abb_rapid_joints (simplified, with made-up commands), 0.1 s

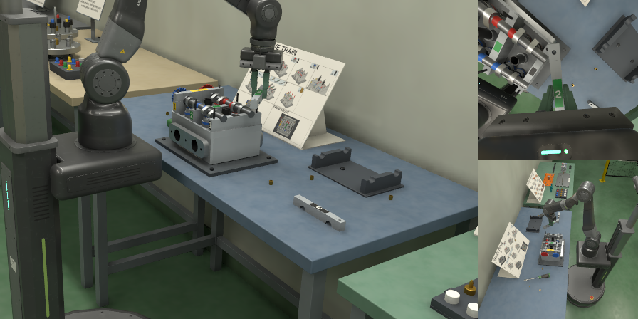R joints 18 24 97 0 59 -60, 435 -189 225, 0 0 -100, 68 -74 0, 18. Torso joints 545. Base. Camera -646 -1530 695, 57 74 -36, 81 -59 5
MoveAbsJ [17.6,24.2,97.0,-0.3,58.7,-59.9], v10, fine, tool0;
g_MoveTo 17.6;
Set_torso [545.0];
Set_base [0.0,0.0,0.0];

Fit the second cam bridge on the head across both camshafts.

MoveAbsJ [10.8,19.4,99.7,0.2,61.0,-39.4], v400, fine, tool0;
g_MoveTo 0.0;
Set_base [0.1,0.2,0.0];
